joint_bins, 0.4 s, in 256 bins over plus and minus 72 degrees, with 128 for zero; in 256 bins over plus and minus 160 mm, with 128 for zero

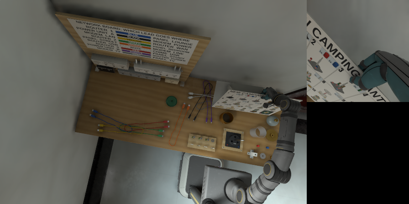R joints 3 35 -1 53 6 59 -9, 639 -15 332, -7 0 -100, 100 6 -7, 0, tips 13 32 103, 18 41 104, 3 41 102. Torso joints 574. Base. Camera 293 585 1356, 19 2 -98, 17 -98 1

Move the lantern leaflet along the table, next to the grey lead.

128 130 129 139 128 114 126 0 128 128 128 128 128 128 128 128 128 128 128 128 128
